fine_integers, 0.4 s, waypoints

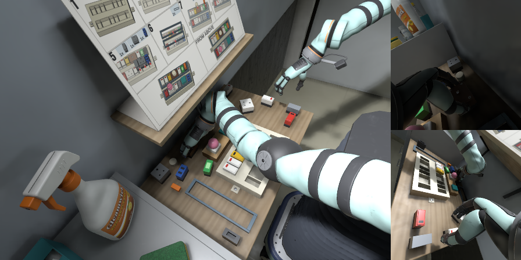R 373 -206 120, 0 0 -100, 71 71 0, 50, tips 13 8 105, 17 71 105, 4 71 106. L 596 130 36, 34 2 -94, 4 -100 0, 43, tips 13 -10 105, 18 -65 105, 4 -66 105. Base. Camera 269 408 671, 43 -44 -79, -82 -56 -14
37252,-20617,12041,-11990,-29038,-81,5040,1285,791,10476,1721,7074,10529,350,7108,10552,59598,12973,3637,-30836,-570,-5385,4336,1290,-984,10467,1796,-6546,10540,352,-6615,10522,0,0,0

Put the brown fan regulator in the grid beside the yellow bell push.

37246,-20618,12044,-11990,-29038,-80,5045,1313,781,10483,1700,7077,10528,353,7098,10553,59576,12928,4273,-30811,-589,-5853,2814,1404,-3141,10073,1680,-5047,10240,353,-5709,10309,-1,1,0
